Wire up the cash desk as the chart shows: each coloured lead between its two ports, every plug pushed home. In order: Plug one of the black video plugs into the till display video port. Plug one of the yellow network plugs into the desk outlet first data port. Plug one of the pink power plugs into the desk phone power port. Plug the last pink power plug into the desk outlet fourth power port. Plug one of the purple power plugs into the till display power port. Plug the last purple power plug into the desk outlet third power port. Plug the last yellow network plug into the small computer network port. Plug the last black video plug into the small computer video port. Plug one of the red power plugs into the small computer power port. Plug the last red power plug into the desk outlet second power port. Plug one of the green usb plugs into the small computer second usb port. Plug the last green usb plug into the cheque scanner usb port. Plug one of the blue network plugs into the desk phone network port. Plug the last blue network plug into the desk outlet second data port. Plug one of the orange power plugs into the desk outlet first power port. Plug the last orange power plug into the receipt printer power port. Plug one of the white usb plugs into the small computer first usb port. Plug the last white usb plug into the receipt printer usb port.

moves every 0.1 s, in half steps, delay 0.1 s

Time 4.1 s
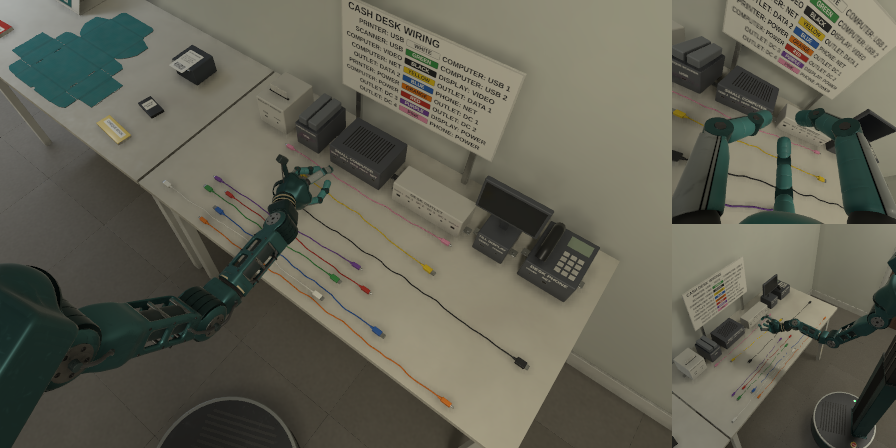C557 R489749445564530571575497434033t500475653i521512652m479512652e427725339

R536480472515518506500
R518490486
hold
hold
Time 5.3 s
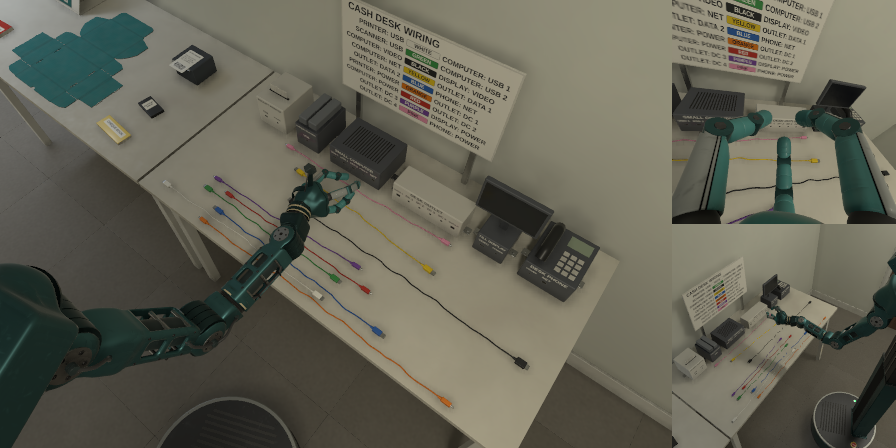C557 R507741429580525555550525417033t500475653i521512652m479512652e427728333

R541484445519526512500
R538486442519526512500
R536488442521524511500
R534488440521524511500
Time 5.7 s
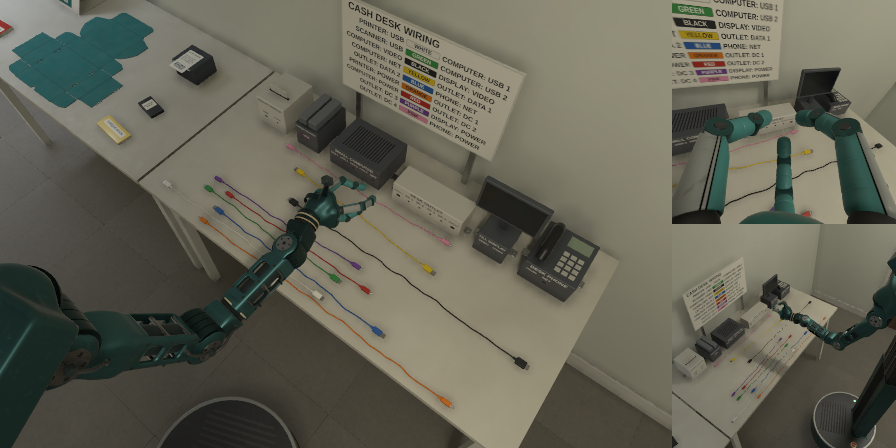C557 R515738418586525545534539414033t500475653i521512652m479512652e426730329

R532490440521524513500
R530492439521524513500
R528494439521524513500
R526496437521524513500
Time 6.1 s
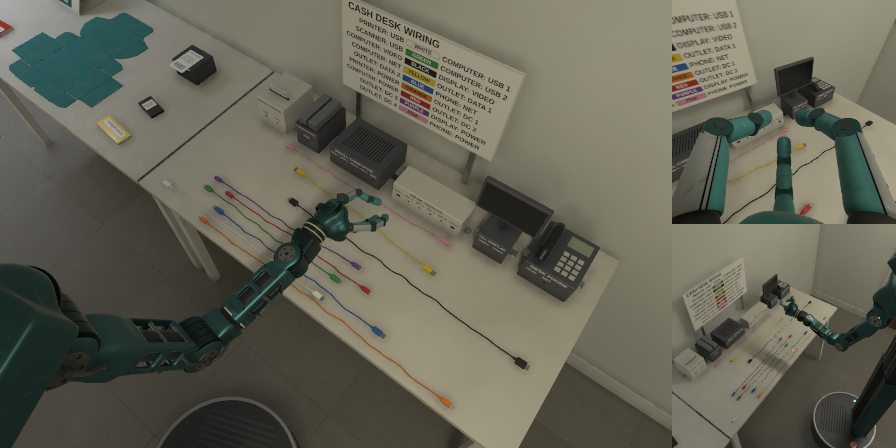C557 R523736404590528533512556418033t500475653i521512652m479512652e425732325

R525496435521524511500
R521498434519522510500
R518502436521522513500
R516502438521522513500
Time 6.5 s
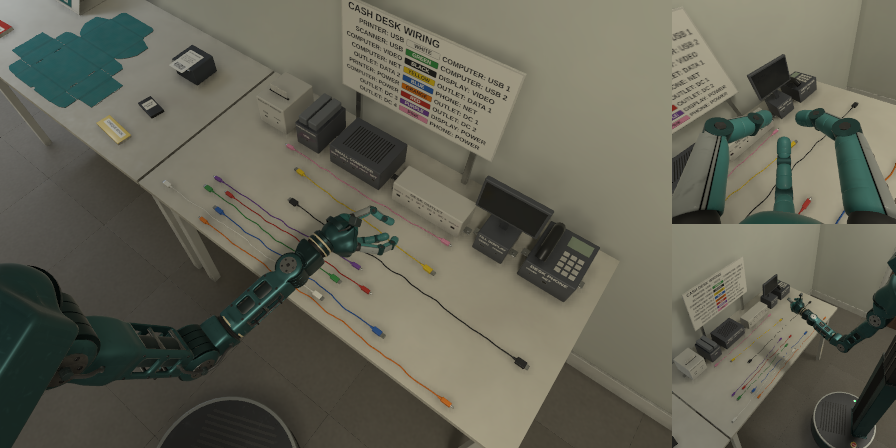C557 R528736390592532522494568427033t500475653i521512652m479512652e424733322

R514502437521524513500
R512504435521522513500
R510506437521522513500
R506508436521522513500
